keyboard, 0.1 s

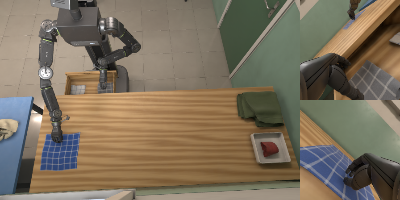R -654 1421 268, 5 87 -49, 6 -49 -87, 10, tips 13 30 103, 18 52 106, 4 52 105, -10 53 102, -23 54 92. L -396 1456 746, -1 99 -14, 6 14 99, 75, tips 12 5 105, 18 -83 106, 4 -83 105, -11 -83 102, -23 -82 89. Base. Camera 2217, 0 92 38, 100 0 0

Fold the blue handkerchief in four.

R> a1 w2 i1 l1 z9 L> x1
